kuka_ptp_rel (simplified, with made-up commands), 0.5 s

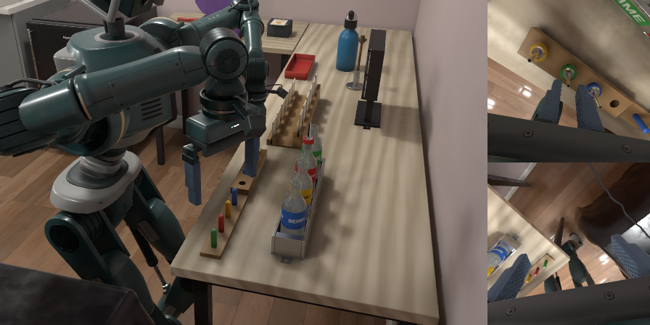R joints 148 64 -126 96 -66 106 -123, 402 -389 345, 0 0 -100, -50 -86 0, 110. L joints 114 62 -123 138 -92 74 -83, 304 226 106, 0 0 -100, 41 -91 0, 20. Torso joints 388. Base. Camera 604 -1051 773, -22 84 -49, 97 26 2

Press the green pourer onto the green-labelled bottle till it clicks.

R: PTP_REL {A1 0.05, A2 0.01, A3 0.01, A4 -0.02, A5 0.02, A6 0.06, A7 -0.01}
L: PTP_REL {A1 -8.71, A2 -0.92, A3 -0.54, A4 -1.63, A5 -8.63, A6 -3.22, A7 1.89}
